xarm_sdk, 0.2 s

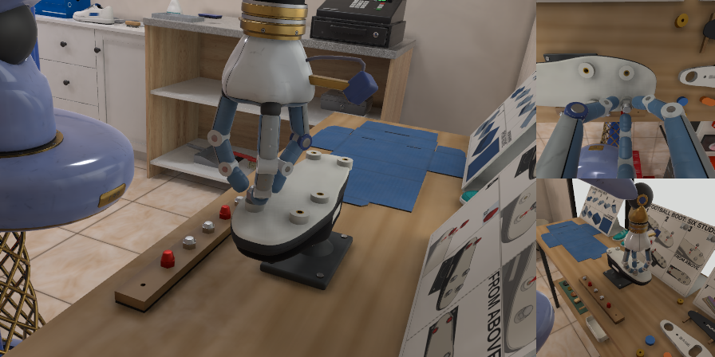R 522 -86 157, -1 0 -100, -51 -86 1, 22, tips 0 -19 146, 17 10 146, -16 9 146. Base. Camera 703 -518 356, -34 86 -38, 91 40 8
arm.set_servo_cartesian([521.9, -85.6, 156.6, 179.5, 0.5, -30.4])
arm.set_gripper_position(133)
arm.move_thumb(0.0, -19.4, 146.3)
arm.move_index(16.7, 9.5, 146.3)
arm.move_middle(-16.2, 9.2, 146.2)
base.move(0.0, 0.0, 0.0)

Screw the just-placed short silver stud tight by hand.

arm.set_servo_cartesian([521.8, -86.4, 155.3, 180.0, 0.6, -2.3])
arm.set_gripper_position(135)
arm.move_thumb(0.0, -19.6, 146.4)
arm.move_index(16.2, 9.8, 146.5)
arm.move_middle(-16.5, 9.3, 146.4)
base.move(0.2, -0.2, 0.0)
